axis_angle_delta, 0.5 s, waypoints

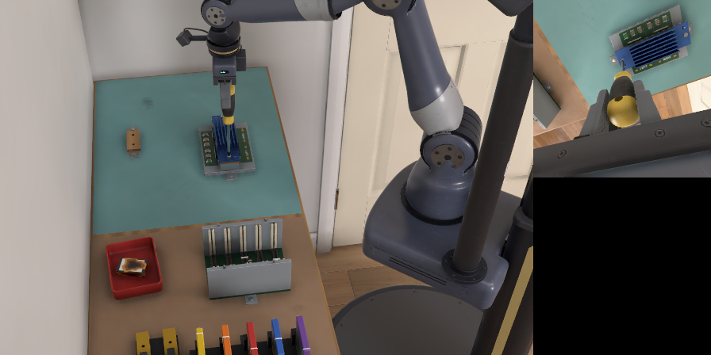R 524 131 217, 1 0 -100, 57 -82 0, 31. Base. Camera -256 1214 1245, 38 -61 -69, -85 -53 0

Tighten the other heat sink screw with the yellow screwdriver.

position: -0.1 0.1 0.6; rotation: 0.00 -0.01 1.00 27.8; gripper: 0.0
base: 0.0 0.0 0.0
